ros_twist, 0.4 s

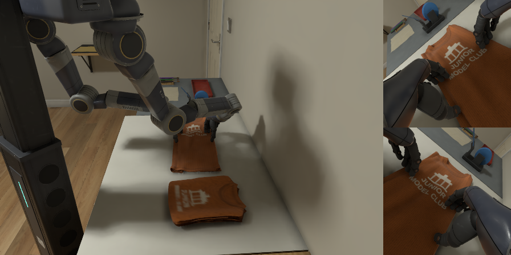R 558 -173 34, -9 11 -99, 60 80 4, 62, tips 15 9 125, 21 85 126, 4 85 125, -13 86 122, -27 88 109. L 464 -63 34, 9 -11 -99, -88 -47 -3, 62, tips 15 -8 124, 21 -86 125, 4 -86 125, -13 -86 121, -27 -84 111. Base. Camera -364 -787 661, 70 54 -47, 62 -79 0

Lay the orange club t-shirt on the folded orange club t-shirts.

right_twist: {linear: {x: -0.003, y: 0.008, z: -0.036}, angular: {x: 0.00, y: 0.00, z: 0.00}}
right_gripper: {position: 0.061}
right_thumb: {thumb_x: 0.000, thumb_y: 0.000, thumb_z: 0.000}
right_index: {index_x: 0.000, index_y: 0.000, index_z: 0.000}
right_middle: {middle_x: 0.000, middle_y: 0.000, middle_z: 0.000}
right_ring: {ring_x: 0.000, ring_y: 0.000, ring_z: 0.000}
right_little: {little_x: 0.000, little_y: 0.000, little_z: 0.000}
left_twist: {linear: {x: 0.004, y: 0.000, z: -0.033}, angular: {x: 0.00, y: 0.00, z: 0.00}}
left_gripper: {position: 0.062}
left_thumb: {thumb_x: 0.000, thumb_y: 0.000, thumb_z: 0.000}
left_index: {index_x: 0.000, index_y: 0.000, index_z: 0.000}
left_middle: {middle_x: 0.000, middle_y: 0.000, middle_z: 0.000}
left_ring: {ring_x: 0.000, ring_y: 0.000, ring_z: 0.000}
left_little: {little_x: 0.000, little_y: 0.000, little_z: 0.000}
cmd_vel: {linear: {x: 0.000, y: 0.000}, angular: {z: 0.000}}
